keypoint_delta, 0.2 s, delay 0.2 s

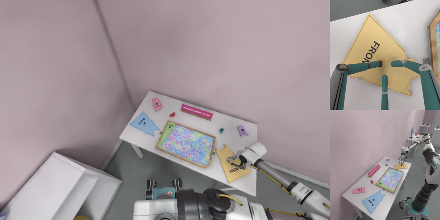R 500 1008 213, -1 100 0, -41 0 91, 34, tips 0 -23 199, 20 12 199, -21 11 200. Base. Camera 1062, -1 83 56, 100 1 0

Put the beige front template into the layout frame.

R510506491501500499501500499i500500500m500500500 B500500500
